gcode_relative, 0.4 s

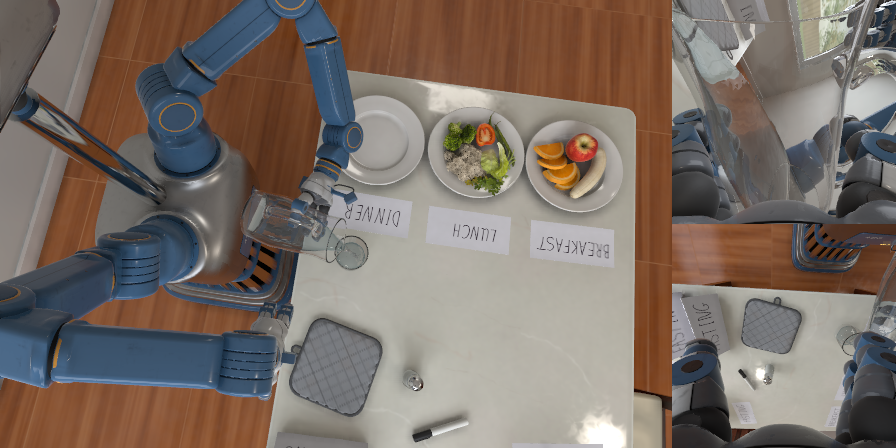R 342 -285 316, 0 0 -100, 0 100 0, 115, tips 0 -72 116, 15 70 117, -15 70 117. L 344 -28 158, -26 -96 -7, -24 -1 97, 98, tips 0 55 116, 16 -64 117, -13 -68 117. Camera 443 -215 1100, -3 21 -98, 99 15 0

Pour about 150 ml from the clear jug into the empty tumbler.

T2 G91 G1 X0.8 Y-0.3 Z0.7 A0.2 B0.6 C0.0 S83.7
